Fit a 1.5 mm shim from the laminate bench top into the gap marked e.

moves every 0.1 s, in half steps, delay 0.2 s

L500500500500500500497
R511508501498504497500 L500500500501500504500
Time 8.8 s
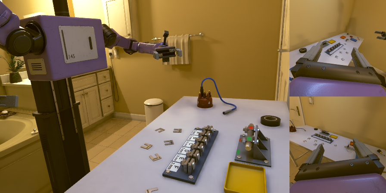C515 R417523360599507487490465407094e383438379 L526515482507507400400503493094e476503606

R528522501493510495494e510526480 L499500498500502510494
R555542505488518491500e507544464 L499502496500502520500
R580558508484524490496e499564453 L499506493502504529495
R599566516484526492500e483574452 L499510488503504533500
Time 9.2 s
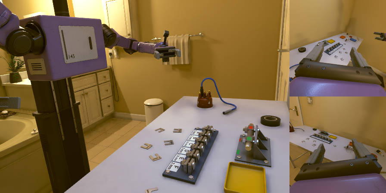C515 R421526360598504482485463408088e384442377 L526515482506507400400498494085e477502606

R607568523488524497497 L496512485503504536494
R609564532492520503500 L495512481501504537500
R612560539497514510496 L494514477502504539494
R614556545502510516500 L493518472502506539500
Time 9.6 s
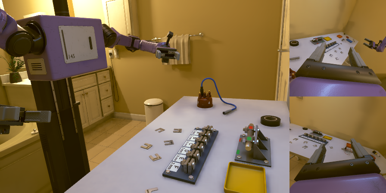C515 R438537363595498469471456415081e381455369 L525517480502509400403478496074e481498605

R615552552509504521496 L495520471503506536495
R615548559513500526500 L497524470503504536500
R615542565518494529497 L497524467503502536494
R614538571520490532500 L494526464504502538500
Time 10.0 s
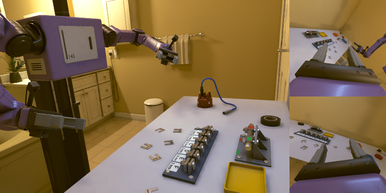C515 R457546371593508464471456415073e382466365 L524520475496510401410457499063e491484600

R612534575524486537496 L495524461503504536494
R609532580525484539500 L495526461503504536500
R601528581527482540496 L495526461501504537495
R593524580525482539500 L493526459502504539500
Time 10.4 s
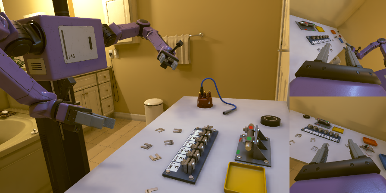C515 R476552383591529472484462409066e395465365 L524524469492511401421439500051e500477590

R586520577525482539496 L492524461502504539494
R579518575522480538500 L492524461503504536500
R574518574521480540497 L492524461503504536494
R569516575519478541500 L493524462503504536500
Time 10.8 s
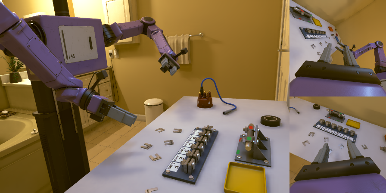C515 R491556396584552486501473404058e411458371 L523529462487509401437423501040e507475581

R565516576517478540497 L494524464503504536496
R562514576514476540500 L494522467501504537500
R558516577512474539500 L495520468501504537500
R553520578510472538500 L495518471504504538500
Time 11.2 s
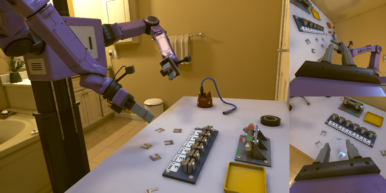C515 R502559409571571502518485403052e423451382 L522533455482507402454411501030e512477572

R549524579509468534500 L495516474503504536500
R539532576505464526500 L494514477503504536500
R528540572508458517500 L495512481503504536500
R514544560509458505500 L498508484503504536500
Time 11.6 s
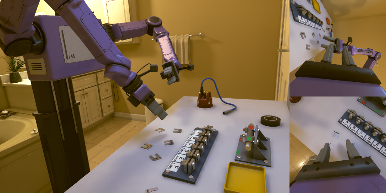C515 R511563422553583517537495407052e436448396 L521536451479504402475403501030e516479565

R502544544512462496500 L497506490503504533500
R494538528510470490500 L499502493503502526500
R491530515509480488500 L498500497502502519500
R493518508507488489500 L499500498500502513500
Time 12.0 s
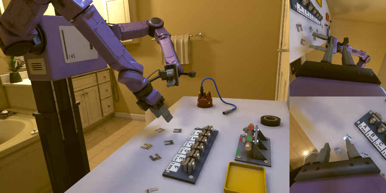C515 R512570431547582533557500418052e439459392 L521537448476501403494400500030e517480562

hold
R498502501 L500500500500500503500
hold
hold
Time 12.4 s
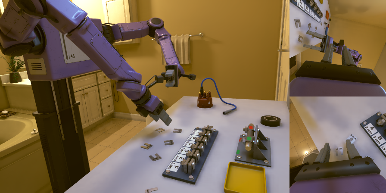C515 R512573432548579538561500421052e437465386 L520537448475500403500400500030e517481561

R499500498500500500485
R500502500
R500506500
R498510501
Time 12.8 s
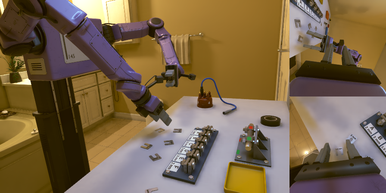C515 R511573432549579538561500421037e437465386 L520537448475500403500400500030e517480561

R498512501
R498512501
R501512502
R501510502
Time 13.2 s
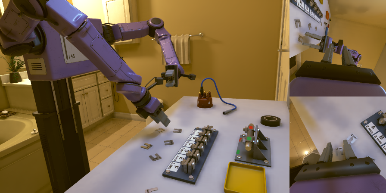C515 R511574432548579538561500421037e437466386 L520537448475500403500400500030e517480561

R501510502498500501500
R498512501
R498512501
R500512500
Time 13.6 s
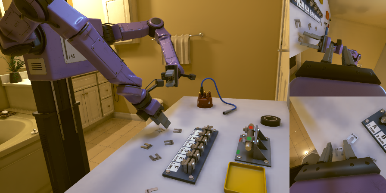C515 R512576433548579537561500421037e438468386 L520537448475500403500400500030e517480561

R500510500
R500508500
R500508500
R500506500
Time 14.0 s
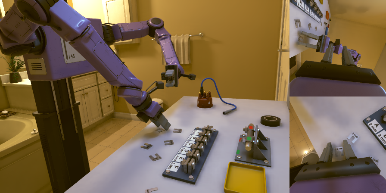C515 R511578433548579537561500421037e439469386 L520537448475500403500400500030e517480561

R500508500
R500500500
hold
hold
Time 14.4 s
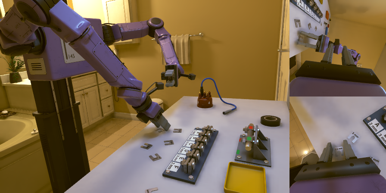C515 R511578433548579537561500421037e439470386 L520537448475500403500400500030e517480561

hold
hold
hold
R500500500500500500492
hold
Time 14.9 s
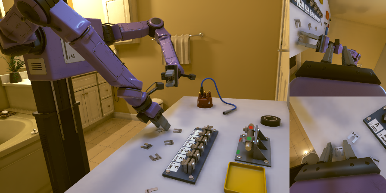C515 R511578433548579537561500421037e439470386 L520537448475500403500400500030e517480561

R500502500500500500492
hold
hold
hold
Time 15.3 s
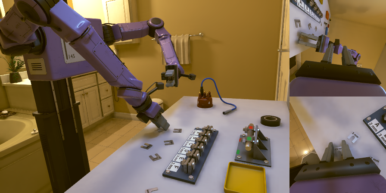C515 R511578433548579537561500421027e439470386 L520537448475500403500400500030e517480561

R499488498500500500492 L499504496
R500474497500502500500 L497508490500500500496
R504454492500510500500 L495514481
R506442485500522500500 L492518473500500500496
R510430474500534500500 L489524463
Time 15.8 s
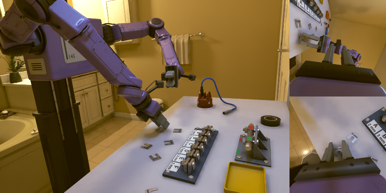C515 R512575432549579537560500420027e438466386 L520538447475500403500400500026e517481560

R513424465500540500500 L488526456500500500497
R517424454500542500500 L487526451
R518430445500544500500 L487524451502498499496
R520436441500546500500 L486520450
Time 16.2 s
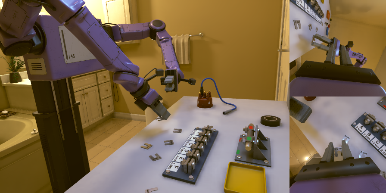C515 R514563427555579526542500409027e435454390 L518542440475500403500400500019e519485553

R521442440500546500500 L485520448502500499496
R520448438500546500500 L486516447500500500500
R518454442499544498500 L486516447
R516462446499546498500 L486512447
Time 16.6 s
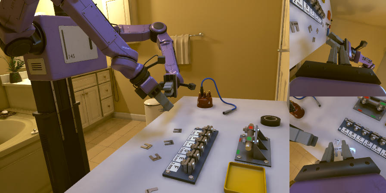C515 R518552416560579509513501401027e433444397 L516546430475500403500400500011e520489546

R514468453499544498500 L485510446
R510476461500542500500 L486506450
R508484471500538500500 L488504456500500500503
R504492482500530500500 L490502465
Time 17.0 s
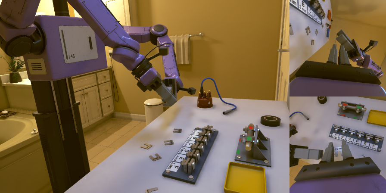C515 R520547408561579493488501401027e434438407 L514548421475500403500400500011e520492538

R503496490498522501500e515490554 L493500475500500500496
R499500496498512501500e511494537 L496500485
hold
hold
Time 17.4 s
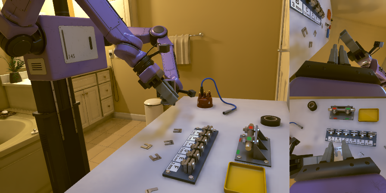C515 R520546406560579486476500403027e436436416 L513548417475500403500400500009e519494534

hold
hold
hold
hold
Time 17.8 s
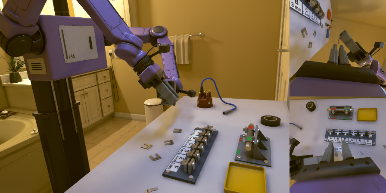C515 R520546406559579485476500403027e437436417 L513548417475500403500400500009e519494534

L494498487499498498500
L491498472
L488498461
L489500463
L492500473
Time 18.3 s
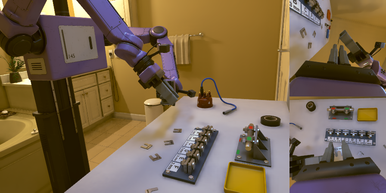C515 R520546406559579485476500403027e437436417 L512547414476500403499400501009e519495531

L495500481
hold
L499500496
hold
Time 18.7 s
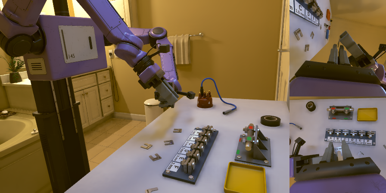C515 R520546406559579485476500403027e437436417 L511548409476500403499400501009e518496528

L500500500502500499497
hold
L500500500500500500497
hold
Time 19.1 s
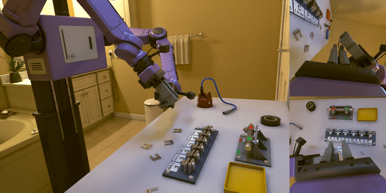C515 R520546406559579485476500403027e437436417 L511548409476500403499400500002e518495528

hold
hold
R500498500500500500510
hold
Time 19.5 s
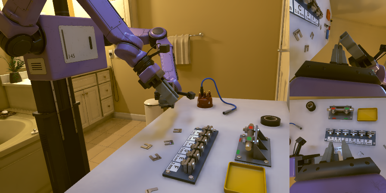C515 R520546406559579485476500403027e437436417 L511548409476500403499400500000e518496528

hold
hold
R500496500 L500500500497500487500
R500490500500500497500 L500500500490500462500
R497480502 L500498500483500430500e501498502
